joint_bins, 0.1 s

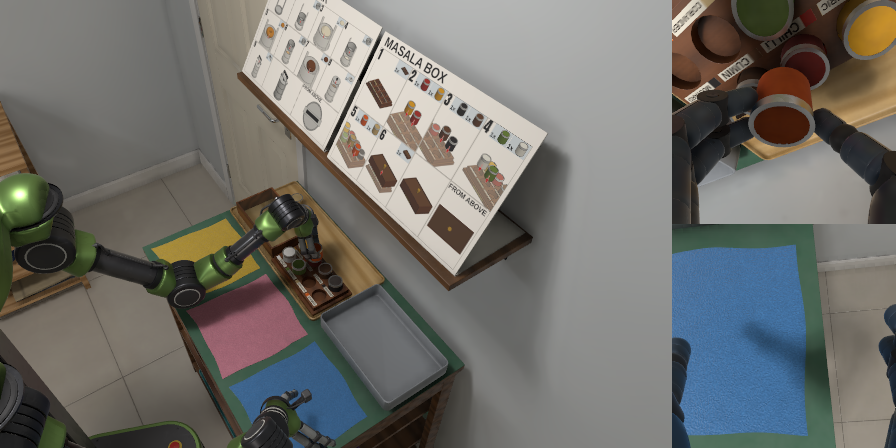R joints 7 18 116 57 -113 82, 598 -162 133, 53 21 -82, 37 -93 0, 126, tips 0 -75 146, 12 74 147, -12 74 147. L joints 9 35 90 -29 -92 -122, 702 361 116, 25 -8 -97, 31 95 0, 34, tips 0 26 145, 12 -25 146, -12 -25 146. Torso joints 509. Base. Camera 554 -700 1343, 14 68 -72, 98 -20 0

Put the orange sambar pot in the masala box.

128 128 128 128 128 128 255 128 128 128 128 128 128 128 128 128 123 127 130 125 125 131 40 128 128 128 128 128 128 128 128 128 128 128 128 128
